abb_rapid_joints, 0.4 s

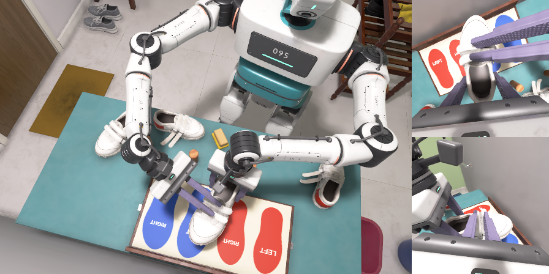R joints 95 23 -96 55 -28 59 125, 619 25 238, 5 87 -49, 95 -20 -25, 19. L joints 102 12 -92 74 93 -90 62, 549 33 181, 15 1 -99, 0 -100 -1, 76. Torso joints 302. Base. Camera 743 40 961, -38 -16 -91, -47 88 3
T_ROB_R: MoveAbsJ [94.9,22.7,-96.4,55.4,-28.1,59.0,125.4], vmax, fine, tool0;
T_ROB_R: g_MoveTo 18.7;
T_ROB_L: MoveAbsJ [102.2,12.1,-91.8,73.7,93.3,-90.2,61.6], vmax, fine, tool0;
T_ROB_L: g_MoveTo 75.9;
Set_torso [302.4];
Set_base [0.0,0.0,0.0];

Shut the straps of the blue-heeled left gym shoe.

T_ROB_R: MoveAbsJ [96.8,23.9,-96.6,57.1,-28.4,58.8,127.0], vmax, fine, tool0;
T_ROB_L: MoveAbsJ [102.3,12.5,-91.7,74.2,93.2,-89.9,61.8], vmax, fine, tool0;
T_ROB_L: g_MoveTo 66.2;
